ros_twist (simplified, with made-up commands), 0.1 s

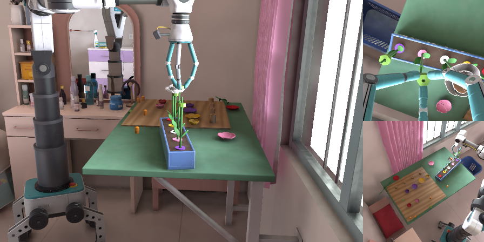R 439 -712 1037, 1 1 -100, 49 87 1, 16, tips 0 -13 199, 11 7 199, -14 8 199. Base. Camera 22 -1792 1253, 35 89 -28, 93 -36 2

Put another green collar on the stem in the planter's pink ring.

twist: {linear: {x: 0.000, y: 0.000, z: 0.000}, angular: {x: 0.00, y: 0.00, z: 0.00}}
gripper: {position: 0.001}
thumb: {thumb_x: 0.000, thumb_y: 0.000, thumb_z: 0.000}
index: {index_x: 0.000, index_y: 0.000, index_z: 0.000}
middle: {middle_x: 0.000, middle_y: 0.000, middle_z: 0.000}
cmd_vel: {linear: {x: 0.000, y: 0.000}, angular: {z: 0.00}}
